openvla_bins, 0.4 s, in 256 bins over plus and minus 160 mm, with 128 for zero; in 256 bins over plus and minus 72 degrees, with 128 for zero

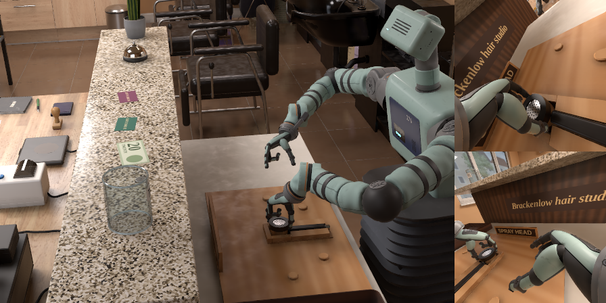R 163 38 2024, 15 87 -47, -99 10 -14, 49, tips 12 -3 104, 13 81 106, 6 36 63. L 149 202 1862, 4 90 44, 85 20 -48, 35, tips 13 -6 105, 12 -71 105, 6 -37 55. Camera 1853, -3 -89 -45

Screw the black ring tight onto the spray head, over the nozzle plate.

128 128 128 128 128 128 155 128 128 128 128 128 128 128 128 128 128 128 127 130 195 162 64 128 128 128 128 128 128 128 128 127
